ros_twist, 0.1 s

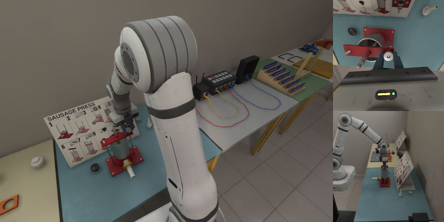R 505 65 224, 0 0 -100, 26 -97 0, 26. Base. Camera -1 113 775, 66 -32 -67, -44 -90 0

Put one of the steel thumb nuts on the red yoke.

twist: {linear: {x: 0.000, y: 0.000, z: 0.000}, angular: {x: 0.00, y: 0.00, z: 0.00}}
gripper: {position: 0.041}
cmd_vel: {linear: {x: 0.000, y: 0.000}, angular: {z: 0.00}}
